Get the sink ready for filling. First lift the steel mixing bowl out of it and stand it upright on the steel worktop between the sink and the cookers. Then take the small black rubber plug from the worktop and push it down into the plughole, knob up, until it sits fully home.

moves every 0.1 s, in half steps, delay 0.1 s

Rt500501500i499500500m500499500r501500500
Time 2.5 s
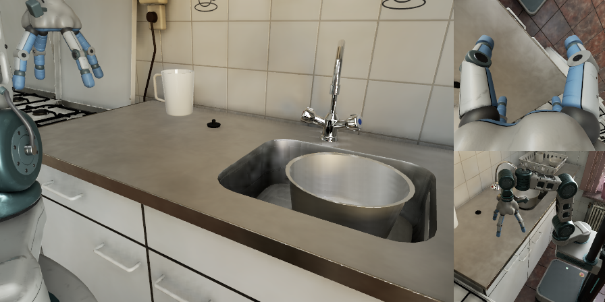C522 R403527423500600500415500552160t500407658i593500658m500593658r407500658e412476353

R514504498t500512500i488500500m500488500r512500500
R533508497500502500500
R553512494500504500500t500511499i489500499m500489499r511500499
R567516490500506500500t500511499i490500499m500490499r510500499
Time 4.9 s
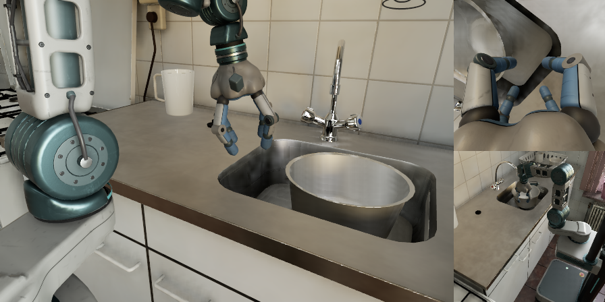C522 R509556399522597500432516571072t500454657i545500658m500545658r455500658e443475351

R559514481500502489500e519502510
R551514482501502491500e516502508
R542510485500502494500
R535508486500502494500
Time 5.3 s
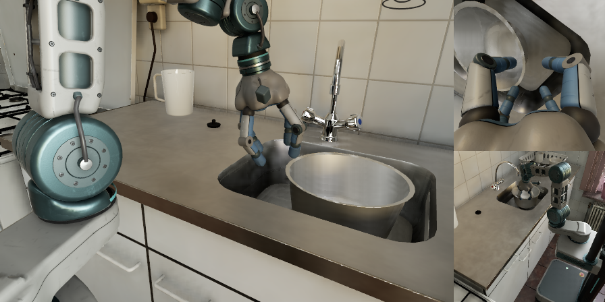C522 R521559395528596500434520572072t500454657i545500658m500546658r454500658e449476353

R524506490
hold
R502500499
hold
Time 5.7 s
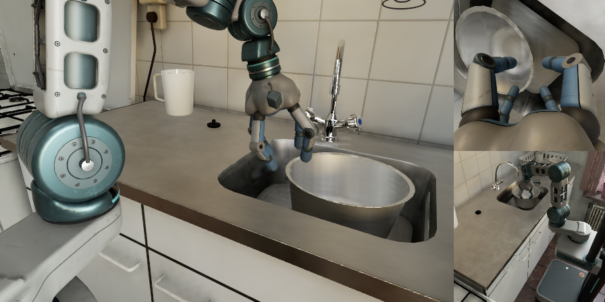C522 R526560393531595499435521573072t500454657i545500658m500546658r454500658e451476353

Rt500501500i499500500m500499500r501500500
R502510499t500505500i495500500m500495500r505500500
R504526500
R511544500t500505500i495500500m500495500r505500500
R513554499t500505500i495500500m500495500r505500500
R512558497t500505500i495500500m500495500r505500500
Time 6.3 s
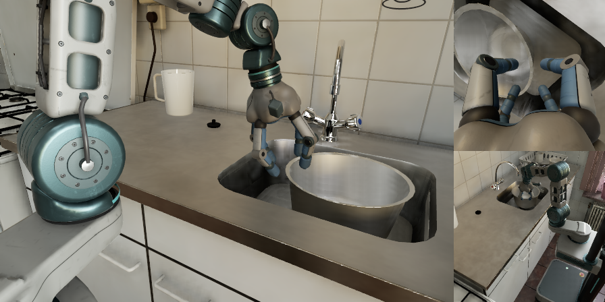C522 R527565393531595499435521573062t500459657i541500658m500541658r459500658e454476355

R512558497t500505500i495500500m500495500r505500500
R513554499t500505500i495500500m500495500r505500500
R508550499t500505500i495500500m500495500r505500500
R506544500t500505500i495500500m500495500r505500500
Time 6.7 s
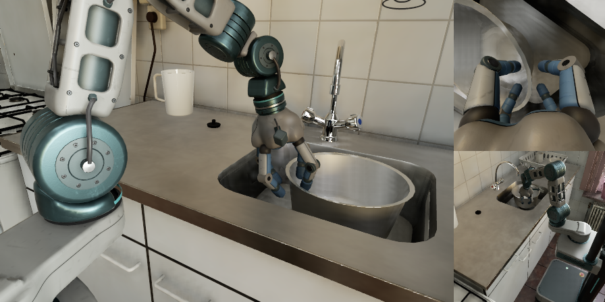C522 R530577393530595499435521573050t500466657i535500658m500535658r465500658e460478358

R504536499t500505500i495500500m500495500r505500500
R504528499t500505500i495500500m500495500r505500500
R502522499t500505500i495500500m500495500r505500500
R503514501t500505500i495500500m500495500r505500500
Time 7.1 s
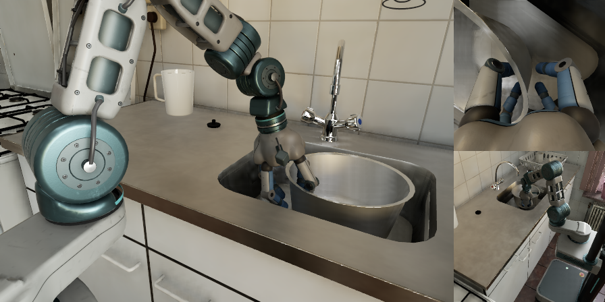C522 R531586393530595499435521573038t500472657i529500658m500529658r471500658e464480361

Rt500505500i495500500m500495500r505500500
Rt500505500i495500500m500495500r505500500
Rt500505500i495500500m500495500r505500500
Rt500505500i495500500m500495500r505500500
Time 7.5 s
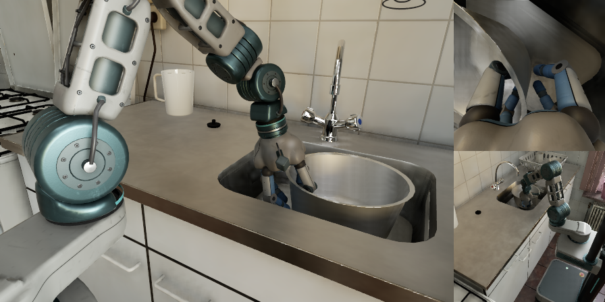C522 R531587393531595499435521573026t500478657i524500658m500524658r476500658e465480362

Rt500505500i495500500m500495500r505500500
Rt500505500i495500500m500495500r505500500
Rt500500499i495500500m500495500r501500500
Rt500499500i495500500m500495500
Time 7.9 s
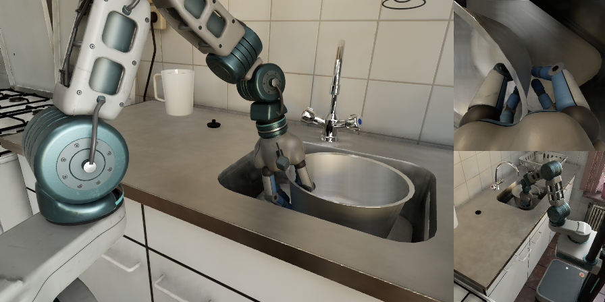C522 R531587393531595499435521573015t500484658i518500658m500518658r481500658e465480362

Ri495500500m500495500
Ri495500500m500495500
Ri494500500m500495500
Ri500500499m500494500
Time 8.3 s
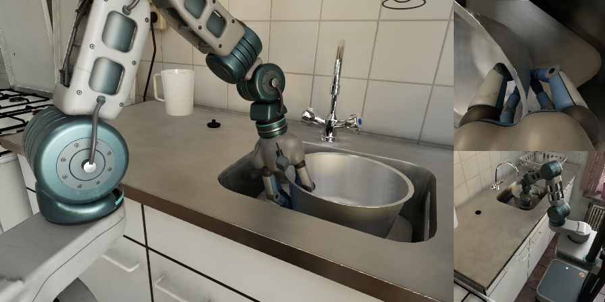C522 R531587393531595499435521573010t500483658i513500658m500512658r481500658e465480362

R500500500t500502499i496500498m500496498r503500498
R498492501t500514493i479500487m500480487r521500489
R494480500t500524485i464500474m500466473r535500476
R488464503t500527481i458500464m500459464r540500469
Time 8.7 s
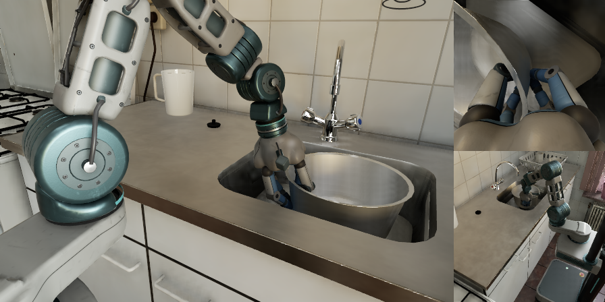C522 R531587393531595499435521573005t500485657i511500658m500510658r483500657e465480361

R486454503r538500470
R488452503499500498500t500524483m500460465r537500471
R488458503
R493468503
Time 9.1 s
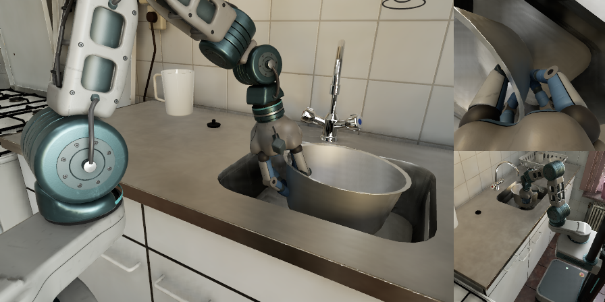C522 R529579394530595499435521573002t500487655i510500657m500509657r486500656e460478358

R496484501
hold
hold
R498496501
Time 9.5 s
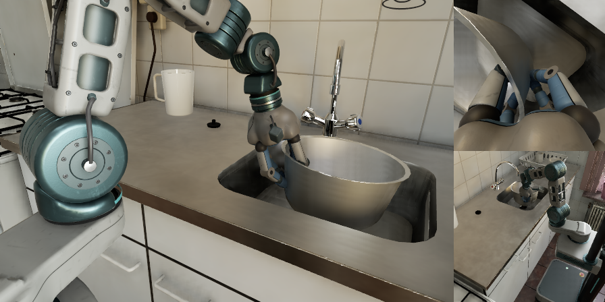C522 R527575394530595499435521573002t500487655i510500657m500509657r486500656e458477357

R485486500499498496500
R468474500499494496500
R450462499498492494500
R441456498499494496500
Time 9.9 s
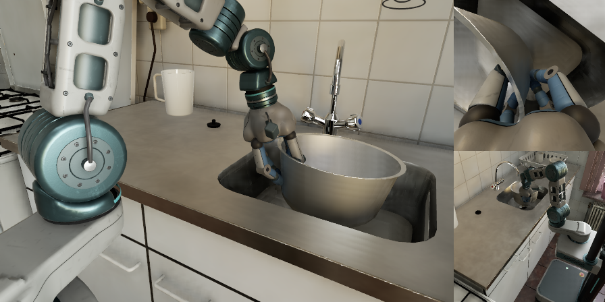C522 R524572394530595499433522571002t500487655i510500657m500509657r486500656e454477356

R431452495499492496500
R426448493499490496500t500523484i459501464m501460464r536501472e425496463
R421442491499490496500e423500458
R418440490500490496500e424504451
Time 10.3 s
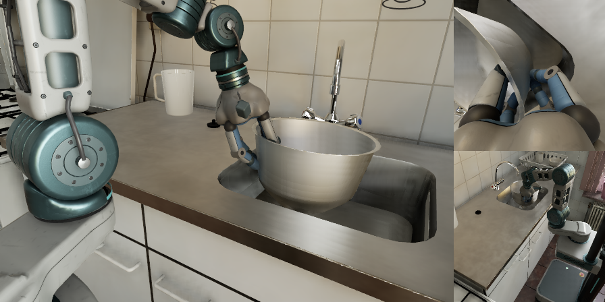C522 R510563393532595500429523567002t500487655i510500657m500509657r486500656e440475348

R416442491503488497500
R415444493503486497500
R413450503503482497500
R409458511505478496500
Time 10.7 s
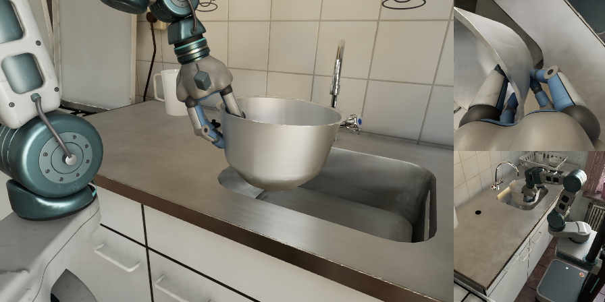C522 R492550391533594505424523561002t500487655i510500657m500509657r486500656e425476336

R408468518504474494500t500523485i458501463m501460464r536501472
R407478527504472494500
R408486535504470494500
R409492537505468496500
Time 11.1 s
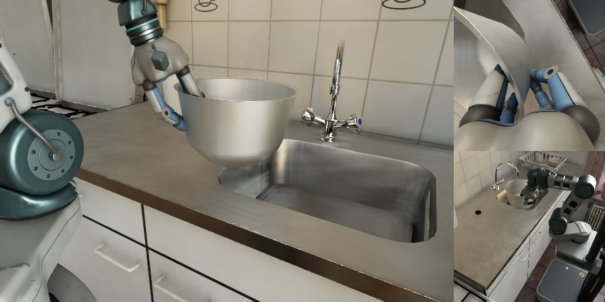C522 R473544395533593514415524546002t500487655i510500657m500509657r486500656e416479325

R410496538503466497500i458501463m501460463r536501472
R411500540503466497500i458501463m501460464r536501473
R411504540503468497500i458501462m501460463r535501472
R413508535504468499500i458501462m501460463r536501472
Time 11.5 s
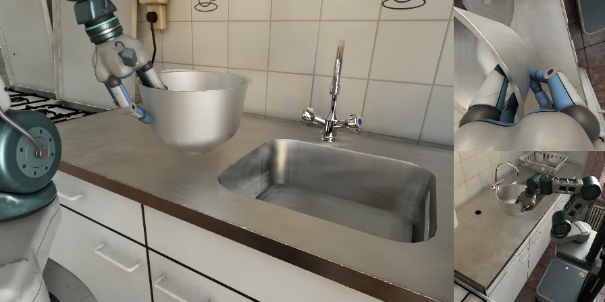C522 R453543403530592524406525525002t500487655i510500657m500509657r486500656e415480320

R425510528502468499500i458501462m501460463r535501472e498500494
R440512522501468497500i458501462m501460463r535501472e498500494
R458514515500472496500i458501462m501460463r535502472e502502495
R475514508500474496500i458501462m501460463r535502473e504502494
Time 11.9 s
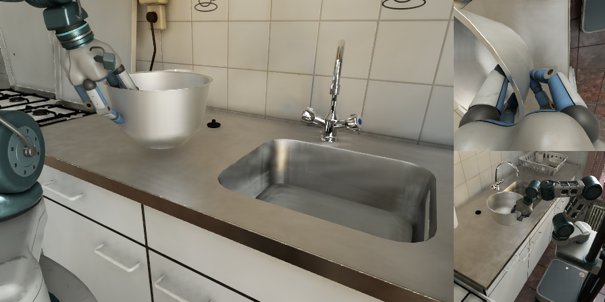C522 R436546410525592530403525502002t500487655i510500657m500509657r486500656e415479320

R489512504499478498500i458501462m501460463r535502473
R494510502499482498500i458501462m501460463r535502473
R498514501501488497500i458501462m502459463r535502473
R500516500501492497500t501522486i458502462m502459463r535502473
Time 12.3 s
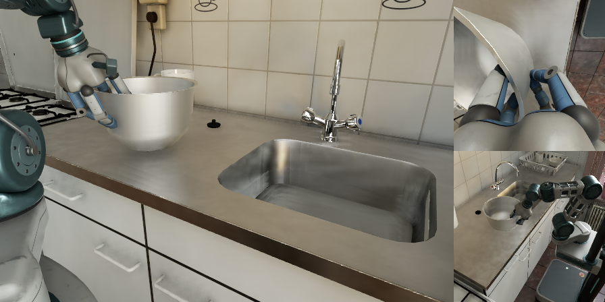C522 R432549411521592532405526485002t500487655i510500657m500509657r486500656e416480320

R499516498i458502462m502459463r535502473
R502514499504498499500t501522486i458502462m502459463r535502473
R500508500t501522486i458502462m502459463r535502473
Rt501522486i458502462m502459463r535502473
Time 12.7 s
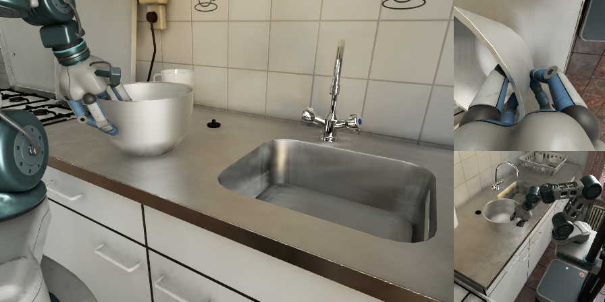C522 R432553411520592533405527482002t500487656i510500657m500509657r486500656e416480320

Rt501522486i458502462m502459463r535502474
Rt501522486i458502462m502459463r535502474
R502502499501500502500t500517490i466502473m502467474r528502481
Rt500506497i487501493m501488493r510501495
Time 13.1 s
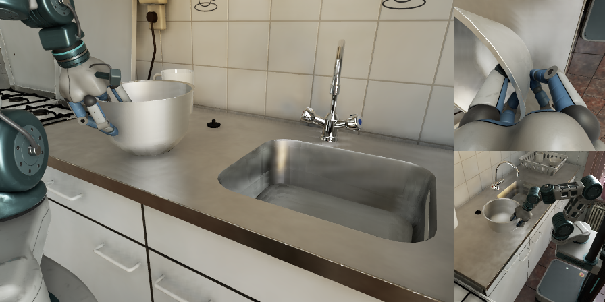C522 R432553411520592534406527482002t500487655i510500657m500509657r486500656e416480319

Rt500499500i501500500m500501500r499500500
Rt500497500i503500500m500503500r497500500
Rt500495500i505500500m500504500r495500500
Rt500482500i521500499m500522499r482500500
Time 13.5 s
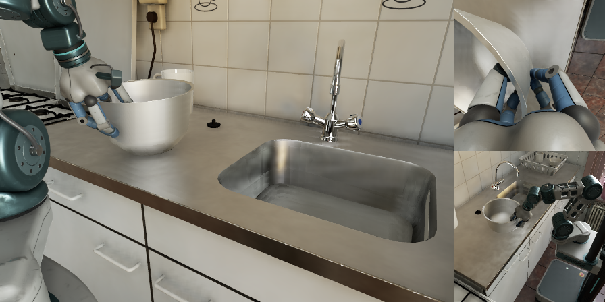C522 R433553411519592534405527482008t500484656i513500658m500512658r483500657e417480319

Rt500478500i522500499m500524499r478500500
Rt500479500i515500500m500517500
Rt500491500m500506500r496500500
Rt500503501r503500500
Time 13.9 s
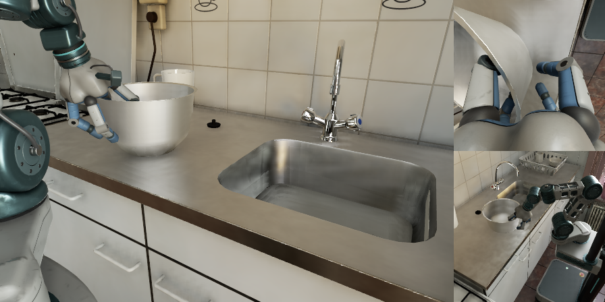C522 R432553411519592534405527482053t500461656i532500657m500533657r463500657e417480319

Rt500507501r505500501
hold
hold
hold
R499498498
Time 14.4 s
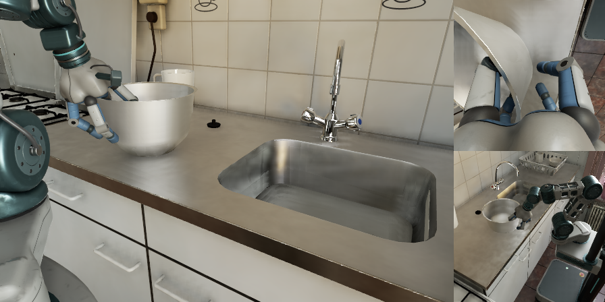C522 R432553411519592534405527482047t500467657i533500657m500533657r468500658e417480319

R499488498
R497476497
R497466497498500501500
R498458494
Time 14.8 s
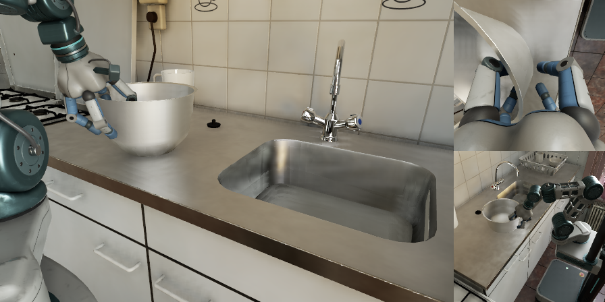C522 R432550411519592534405527482047t500467657i533500657m500533657r468500658e417480318

R497448493502500499500
R494440490503500497500
R493440488503500497500
R494444490505500496500
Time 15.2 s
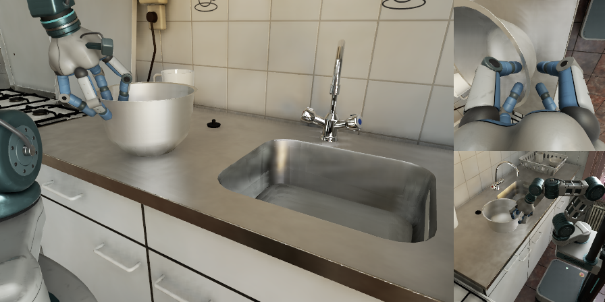C522 R431538409520591535406528482047t500467657i533500657m500533657r468500658e416481316

R494450490505500496500
R494460491506500498500
R498478494
hold
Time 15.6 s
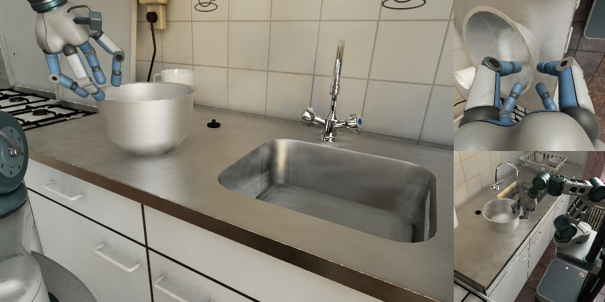C522 R430528407521590539406530483047t500467657i533500657m500533657r468500658e413481314

R500500500499502498500
hold
hold
R509488518497500503500t500505500i494500500m500495500r506500500
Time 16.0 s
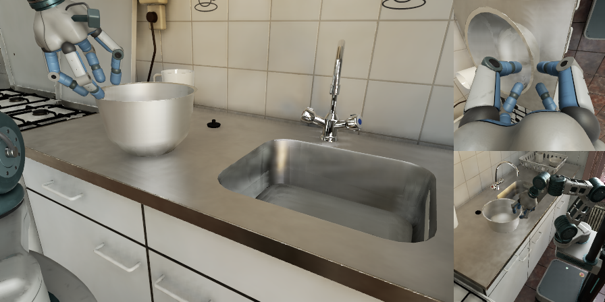C522 R430528407522590538406531483047t500467657i533500657m500533657r468500658e413481314

R519476537496502506500t500511500i488500500m500489500r512500500
R528470553495504509500t500511500i488500500m500489500
R535466559494504511500t500503499i494500498m500495498r506500498
R546464566494502511500t500512494i481500490m500481491r520500490
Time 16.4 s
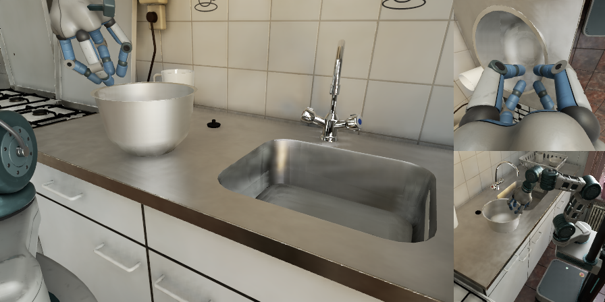C522 R434523415519592535405525484027t500477657i522500657m500523657r478500658e413478323

R556466574494502511500t500504499i494500498m500495498r506500498
R562472579494502511500t500512495i483500492m500483492r517500491
R565480582495502509500t500516491i476500485m500476485r523500484
R568488583496502506500t500496503i508500505m500507505r491500505
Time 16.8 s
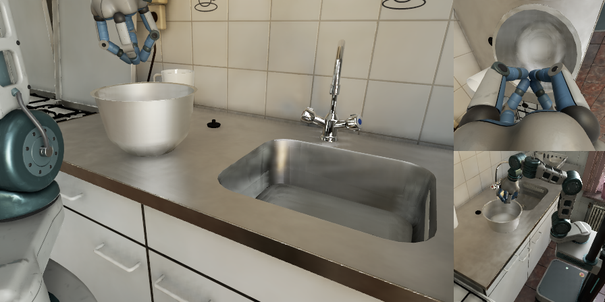C522 R446517431512595529403517485006t500487653i510500652m500512652r491500652e419475344

R568496583496500506500t500493504i508500505m500507504r493500505
R566506583498500505500t500491505i510500506m500509505r489500506
R568514583500500504500t500497502i507500503m500505503
R563520580
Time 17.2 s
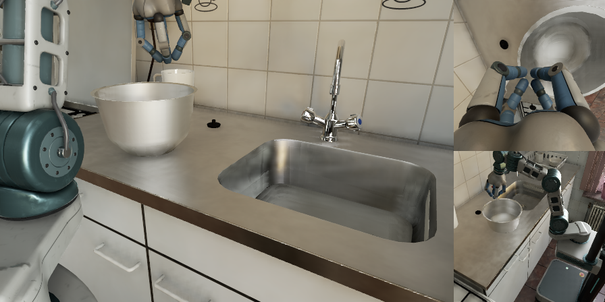C522 R460518449508596525402512485019t500480657i517500657m500519656r483500657e431478367

R560528579501500502500e561548587
R559540577e554556586
R556550574e552562576
R550560566
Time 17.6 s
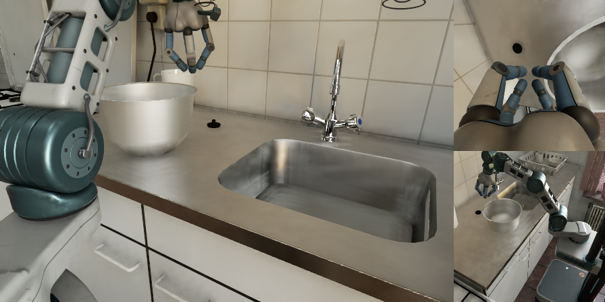C522 R473526465507597524402511485021t500480657i520500658m500521658r480500658e444488385

R542568556501498497500
R531572546499496496500
R524570533497496497500
R518566523496498495500
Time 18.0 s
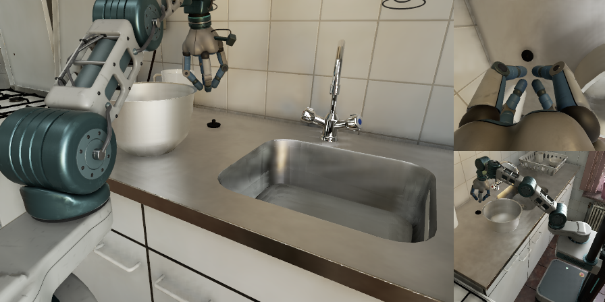C522 R481541475508597523402512483021t500480657i520500658m500521658r480500658e452500396

R512562519496498495500
R505554513497498497500
R506548509495496498500
R507538506497496497500
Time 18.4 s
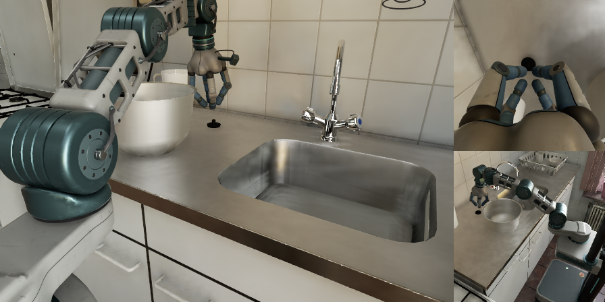C522 R484554479510598520403514480021t500480657i520500658m500521658r480500658e454505400

R504530505497498497500
R501516502
hold
hold
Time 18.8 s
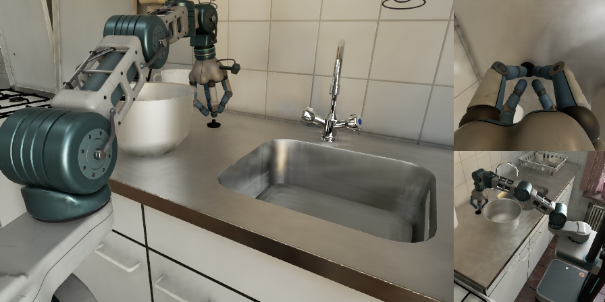C522 R485559480511598518403515479021t500480657i520500658m500521658r480500658e453508402

hold
R504508509504500499500e510490494
R504516516507500497500e517482484
R504520516508498499500e516484485
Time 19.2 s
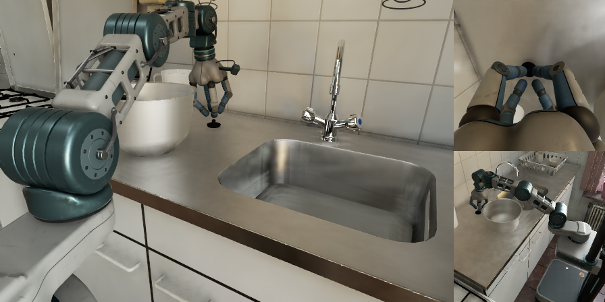C522 R485560481512597519404516479021t500480657i520500658m500521658r480500658e454507401

R502524516506498500500e510494494
R501526513
R500526506
R502522499
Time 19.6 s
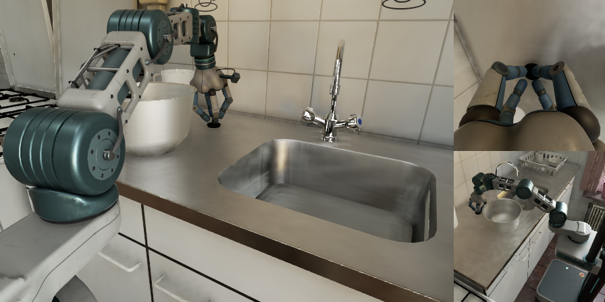C522 R485566484512597523404517479021t500480657i520500658m500521658r480500658e456506400

R500514500
R500512500
hold
Rm500501500
hold
Rt500505500i497500501m500496500r505500500
Ri497500501
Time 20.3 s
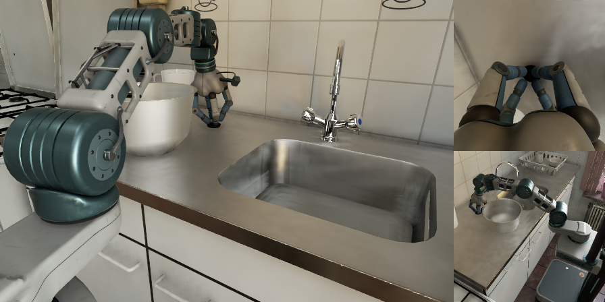C522 R485567483512597523404517479020t500480657i519500657m500519657r480500658e457506400

Rt500505500i497500501r505500500
Rt500505500i496500501m500496501r506500500
Rt500505500i496500501m500496501r500500499
R501510502t500501500i496500501m500502501
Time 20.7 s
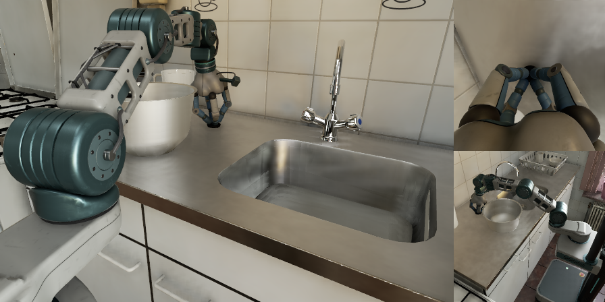C522 R485567483512597523404517479010t500486658i514500657m500515657r485500658e457506400

Rt500502499i499500500m500499500r502500499
Rt500506496i493500496m500492496r510500496
Rt500511494i488500492m500485492r517500492
Rt500514492i483500489m500481489r520500489
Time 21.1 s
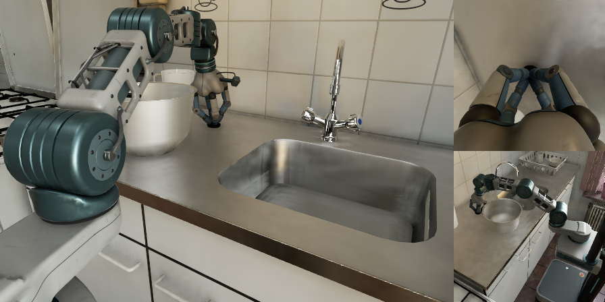C522 R485567483512597523404517479007t500487657i512500657m500514657r486500657e457505400

Rt500513493i483500490r519500490
Rm500482490
Rt500512494
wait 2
R500498500
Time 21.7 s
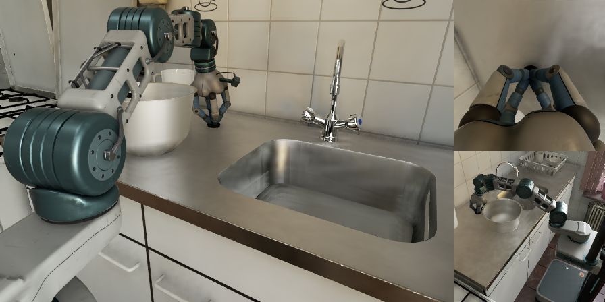C522 R485567483512596523404517479005t500489657i512500657m500513657r487500657e457505399

R502488499
R501474493t500510495i486500492m500485492r516500491
R499464487t500508496i489500494m500487494r514500493
R500466483m500487493
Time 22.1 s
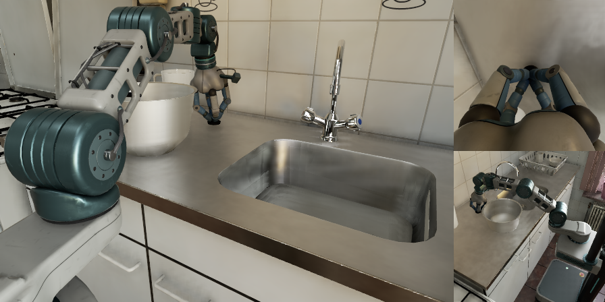C522 R485564483512597523404517479006t500489657i512500657m500514657r487500657e456505399

R500472483
R499484487
hold
hold
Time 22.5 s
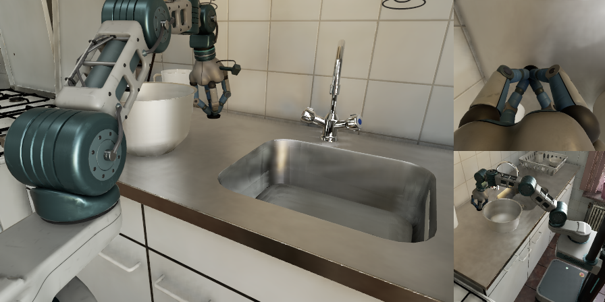C522 R485559480512597523404517479006t500488657i512500657m500514657r486500658e456501396

hold
R514496486500502500500
R529494469497504499500
R541492453497506499500
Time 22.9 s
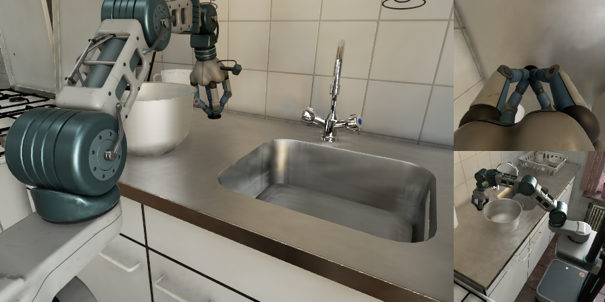C522 R487559478512597523404517480006t500488657i512500657m500514657r486500658e456500395

R546492443496508501500
R551492430496510501500
R557492421497510499500
R556494415497510499500t500508496i489501494m501486493r515501492
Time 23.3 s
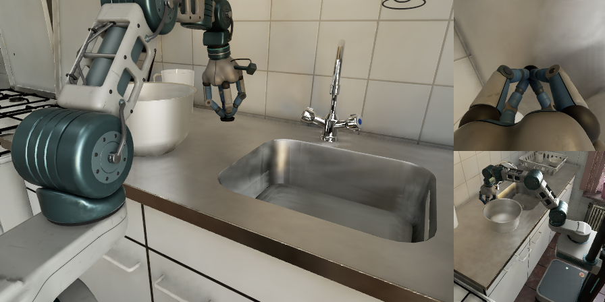C522 R497557465514597520403517485006t500488657i512500657m500514657r486500658e460492387

R557498412497510499500t500509496i487501494m501484492r517501491
R557504412497510499500t500508496i489501495m501486493r515501492
R557506412497510499500i489501494m501486493r515501492
R557510412500510500500i488501493m501485492r516501491
